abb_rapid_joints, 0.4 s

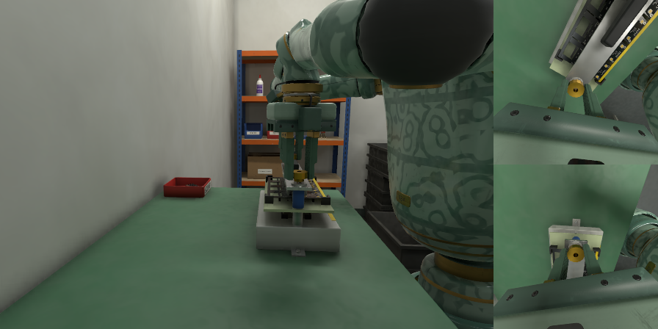R joints 92 35 -79 126 -136 123 125, 390 -111 141, 0 0 -100, -98 -22 0, 28. L joints 93 35 -80 123 128 -121 -127, 406 113 141, 0 0 -100, -97 -26 0, 28. Torso joints 250. Base. Camera 499 654 249, 0 -99 -17, -100 0 0
T_ROB_R: MoveAbsJ [91.7,34.7,-79.2,126.1,-136.2,122.8,125.3], vmax, fine, tool0;
T_ROB_R: g_MoveTo 28.5;
T_ROB_L: MoveAbsJ [93.2,35.0,-80.5,123.1,127.9,-120.6,-126.6], vmax, fine, tool0;
T_ROB_L: g_MoveTo 28.5;
Set_torso [250.2];
Set_base [0.0,0.0,0.0];

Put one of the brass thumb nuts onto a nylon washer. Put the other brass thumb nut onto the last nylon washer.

T_ROB_R: MoveAbsJ [88.4,34.0,-76.1,125.7,-139.5,126.7,143.3], vmax, fine, tool0;
T_ROB_R: g_MoveTo 38.5;
T_ROB_L: MoveAbsJ [90.3,34.5,-77.4,122.9,129.0,-124.6,-144.5], vmax, fine, tool0;
T_ROB_L: g_MoveTo 38.5;
Set_base [-0.1,-0.2,0.0];
